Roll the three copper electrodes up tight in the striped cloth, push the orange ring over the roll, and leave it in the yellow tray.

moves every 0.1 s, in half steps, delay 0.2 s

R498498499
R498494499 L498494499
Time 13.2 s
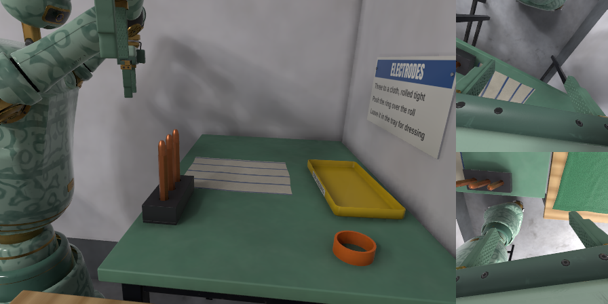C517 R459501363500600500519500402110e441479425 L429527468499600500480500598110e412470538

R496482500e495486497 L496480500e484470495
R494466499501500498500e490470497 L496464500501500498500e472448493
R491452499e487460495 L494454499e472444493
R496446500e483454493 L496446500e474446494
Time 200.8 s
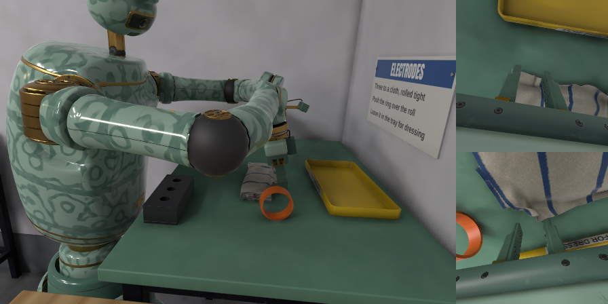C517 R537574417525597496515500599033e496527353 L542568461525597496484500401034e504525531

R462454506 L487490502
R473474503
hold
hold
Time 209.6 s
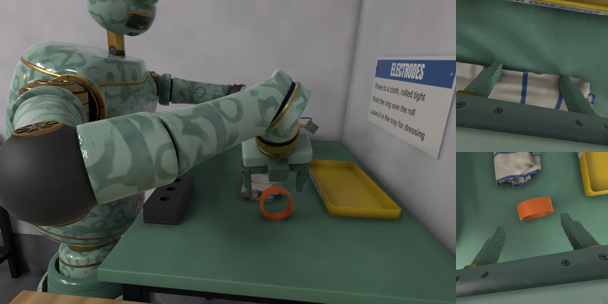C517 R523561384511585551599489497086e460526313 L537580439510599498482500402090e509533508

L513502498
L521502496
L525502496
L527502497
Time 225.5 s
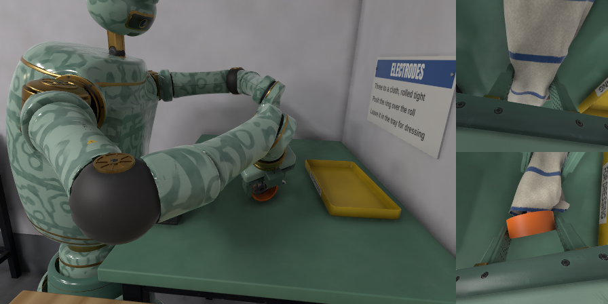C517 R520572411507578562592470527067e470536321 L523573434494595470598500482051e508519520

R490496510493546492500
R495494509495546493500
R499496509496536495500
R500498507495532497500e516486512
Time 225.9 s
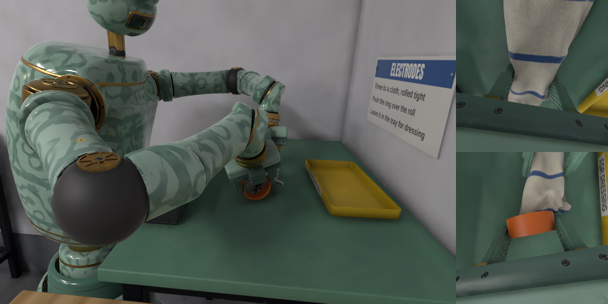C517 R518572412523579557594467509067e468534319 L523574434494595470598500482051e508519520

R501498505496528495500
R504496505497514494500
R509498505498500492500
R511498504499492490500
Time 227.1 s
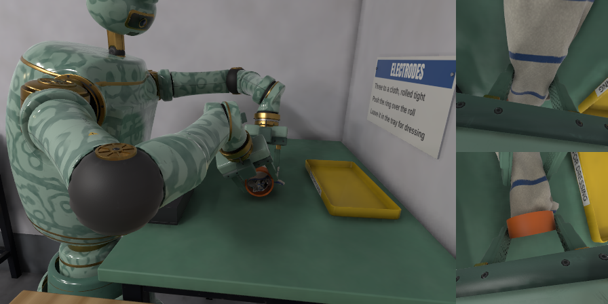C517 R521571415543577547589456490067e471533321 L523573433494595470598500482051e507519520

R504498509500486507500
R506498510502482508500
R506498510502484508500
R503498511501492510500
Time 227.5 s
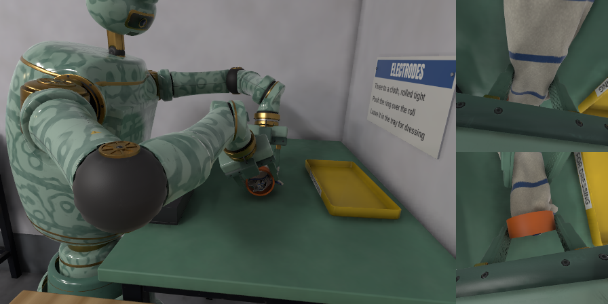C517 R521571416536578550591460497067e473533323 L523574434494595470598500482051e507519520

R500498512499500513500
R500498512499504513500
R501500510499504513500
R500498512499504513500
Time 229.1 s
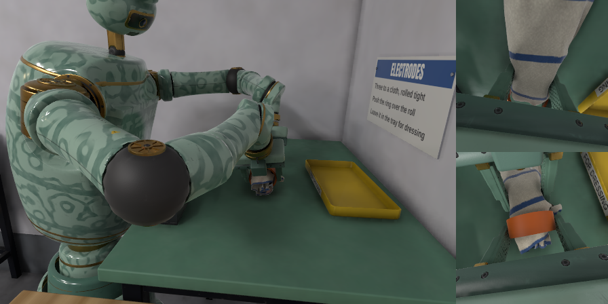C517 R523572424522577561597487481067e477535327 L523574433495595471598500482051e508518519

R498508499 L497508498511500497500
L497504498505500499500
R497500501502500501500 L498500499503500499510
L498498499500500500505
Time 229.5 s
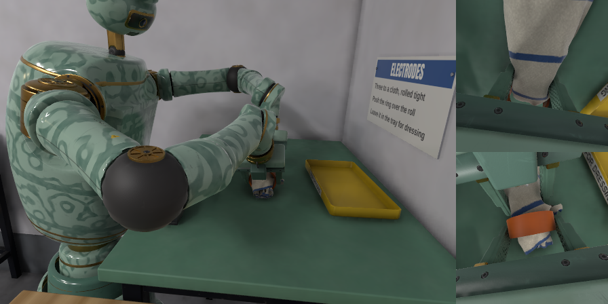C517 R523574423519576562598491481067e477536327 L523576433496598479598500482051e508517514

R499496502500500500500 L497500501500500500515
L499502502503500499500
hold
R498496499 L497500501503500499500
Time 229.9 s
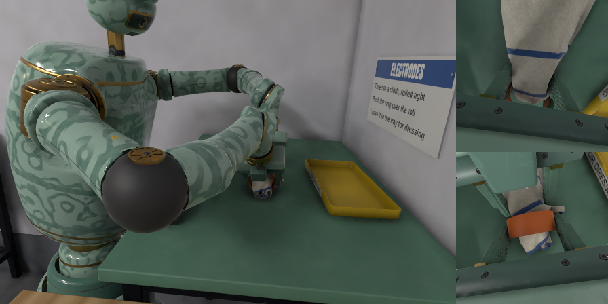C517 R523574423519577561598491481067e477536327 L523577433497598480598500482076e508516514

L497500501
hold
hold
hold
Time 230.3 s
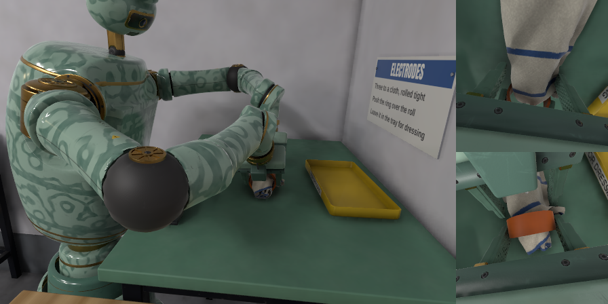C517 R523574423519577561598491481067e477536327 L523577433497598482598500482076e508516513

R497494501500500500500 L503492511497500501528
R498490499497500501500 L507488520
R497490501496500500500 L508490526497500501500
R498490499496500500500 L507494525
R498490499497500501500 L507498525
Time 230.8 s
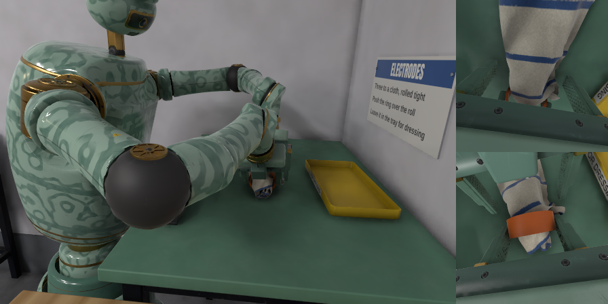C517 R523573423519578560598491481067e478534328 L524575436496598480598500482104e508516517

R498490499497500501500 L506498522
L504498514
hold
hold
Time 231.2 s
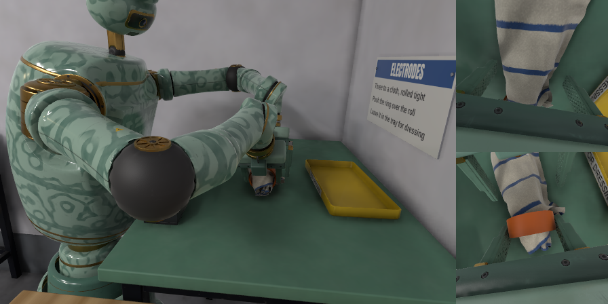C517 R523572423518580558598491481067e479533328 L526575441496598479598500482104e507516521

hold
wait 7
L504498489495500501500
L508498475490500501500
L504502465493500500500
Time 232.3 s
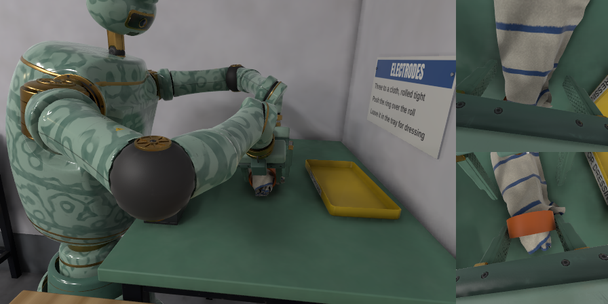C517 R523572423518580558598491481067e479533328 L527575440496597478598500482104e507517521

L497506461
L493508461
L490510466
L482502480
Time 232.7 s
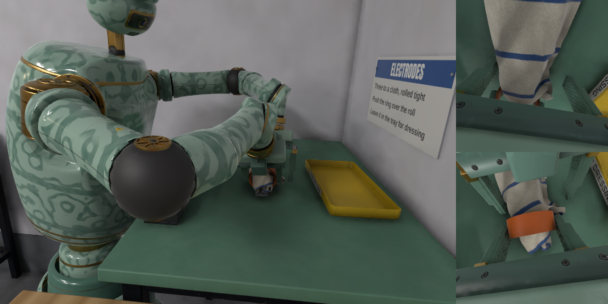C517 R523572423518580558598491481067e479533328 L527576432495597475598500482104e508519514

L471494495
L467490504
L469488505
L472478505
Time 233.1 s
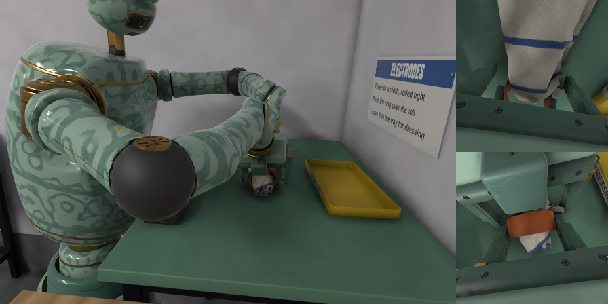C517 R523572423518580558598491481067e479533328 L522576429496597475598500482104e509519513

L475470504
L477472503
L476480502499500502500
L472482500
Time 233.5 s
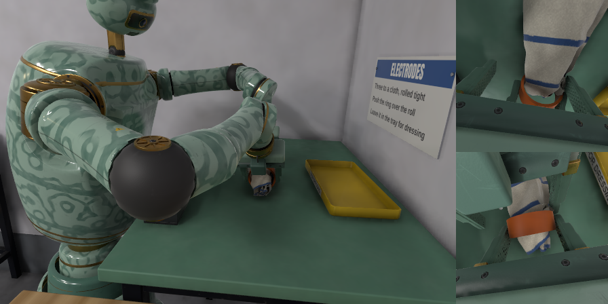C517 R522571424518579558598491482067e479533328 L517572430496597475599499483107e508514515

L471482502497502501497
L474486501499504502500
R515500495 L478492499
hold
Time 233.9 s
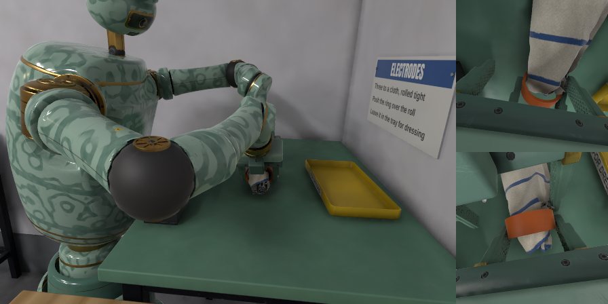C517 R521571424516579559598492484067e479533328 L515569431498597475599498484110e507512516

L480496498498506503506
hold
hold
hold
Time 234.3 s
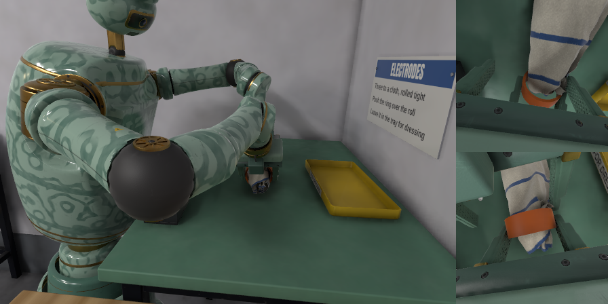C517 R521571424516579559598492484067e479533328 L515569431498597475599498485110e507512516

L489496498
L500496500
L506498501500504504500
L511498504
L512494507
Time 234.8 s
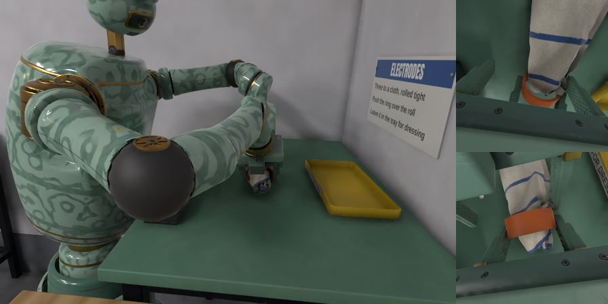C517 R522572424517579558598492483066e479533328 L516569431497597474599499483108e507513516

L511490509
L508492507
hold
hold
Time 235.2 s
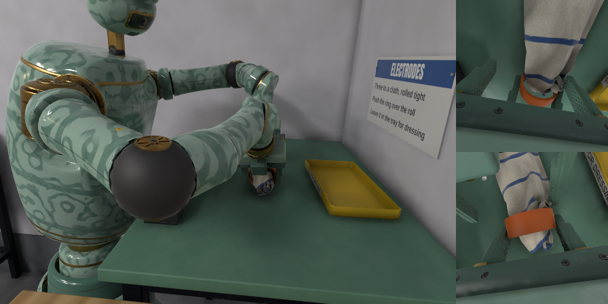C517 R523572423518580558598491481066e479533328 L519568432495597474598500482106e507513517

hold
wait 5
L518512497
L531526495
L522538494
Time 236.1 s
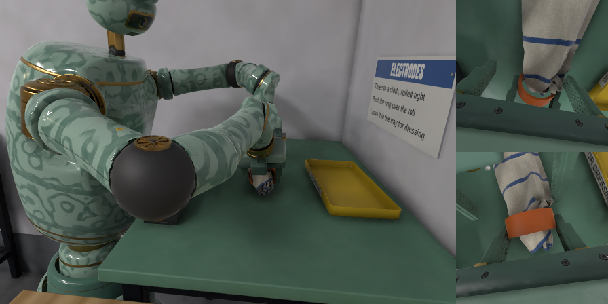C517 R523572423518580558598491481066e479533328 L520568432496597475598500482106e508514516

L503540495
L487522499
L480502502
L479490504
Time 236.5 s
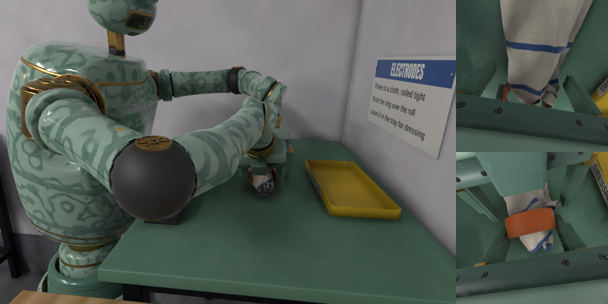C517 R523572423518580558598491481066e479533328 L523576431495597475598500482106e508519515

L477486503
L480476502
L482468503
L481470505
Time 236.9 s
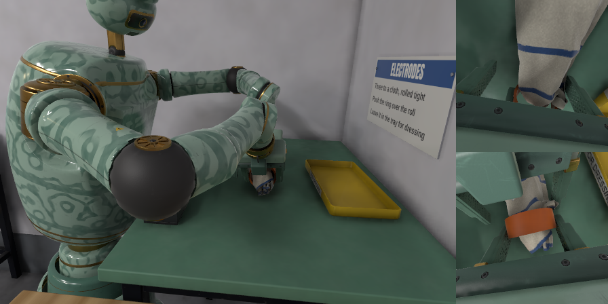C517 R523572423518580558598491481066e479533328 L519574432496597475598500482106e508516517

L479478504
L486488501
hold
hold
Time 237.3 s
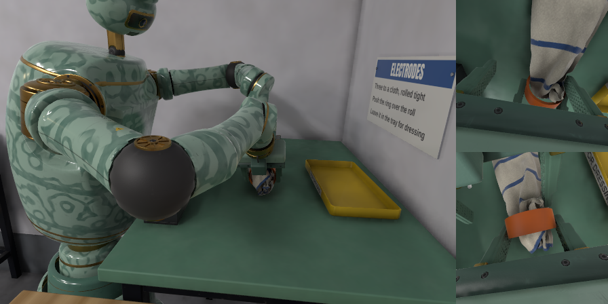C517 R523572423518580558598491481066e479533328 L515569433496597475598500482106e507513518

hold
L497498501
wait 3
L492498498
L486496496
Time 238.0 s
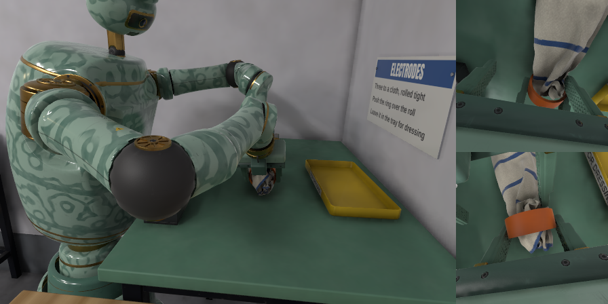C517 R523572423518580558598491481066e479533328 L515568433495597475598500482106e507513518

L495494501
L513496510
L536502521
L551512527500500500494
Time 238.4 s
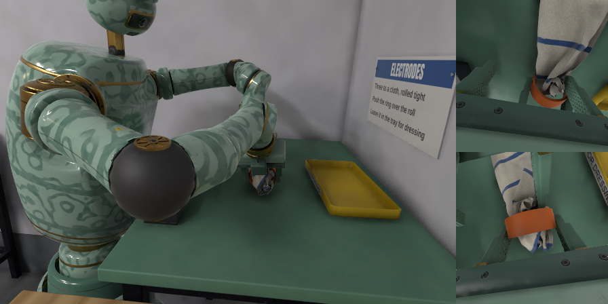C517 R523572423518580558598491481066e479533328 L515568433496597475598500482106e507512518

L544528523504500498500
L527540513508500498500
L511536504
L504524500501500498496
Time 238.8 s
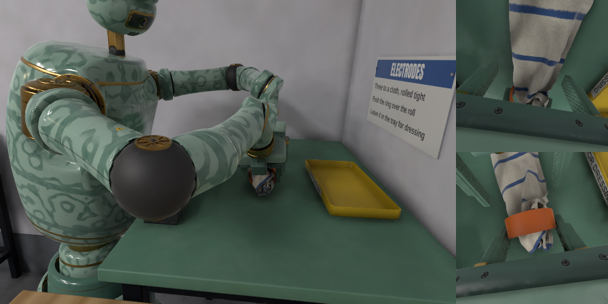C517 R523572423518580557598491481066e479533328 L524574438496597477598500482100e507517520

L500520500
L497518501500500500464
L497510501
L497502501
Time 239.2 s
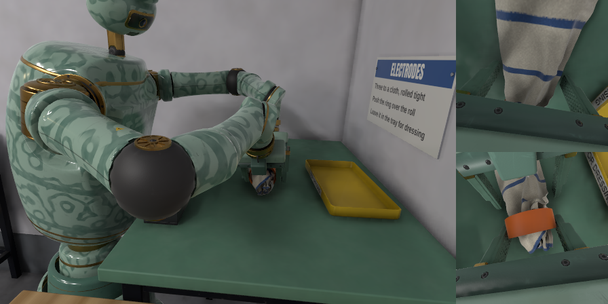C517 R523572423518580558598491481066e479533328 L524579438496597478598500482067e508520519

hold
L497498501500500500490
L498498499500500500490
L498500499500500500490
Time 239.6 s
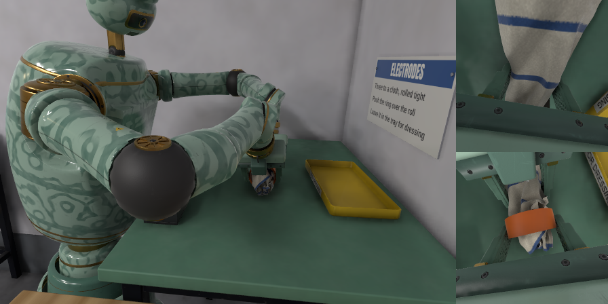C517 R523572423518580558598491481066e479533328 L524579438496597478598500482053e508520519

L498500499500500500490
L499500502500500500490
L499502502501500498490
L500502500501500498490
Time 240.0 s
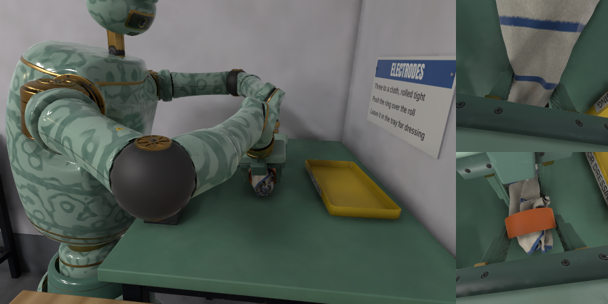C517 R523572423518580557598491481066e479533328 L524579438495597478598500482049e508520519

L500502500500500500490
L500502500500500500490
L499502502500498500490
L499502502500498500490
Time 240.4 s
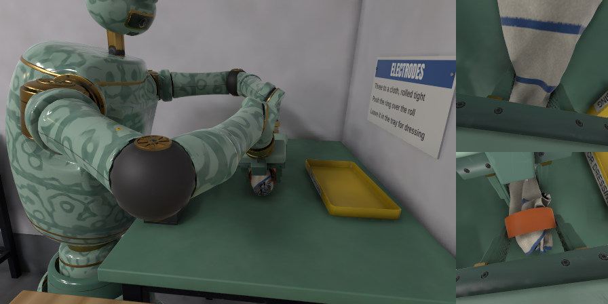C517 R523572423519580557598491481066e479533328 L524579438496597478598500482046e508520519

L500504500500500500490
L500504500500500500490
L499504502500500500490
hold
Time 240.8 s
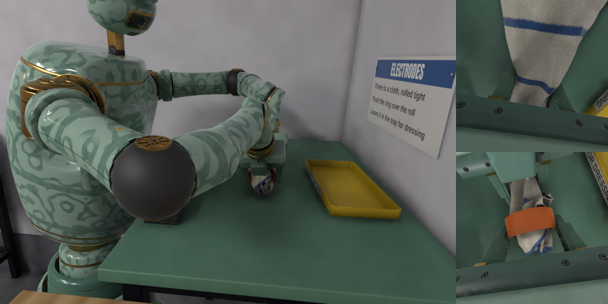C517 R523572423518580557598491481066e479533328 L524578437496597478598500482044e508520519

L500506500501500498490
L500506500501500498490
L499506502500500500490
hold
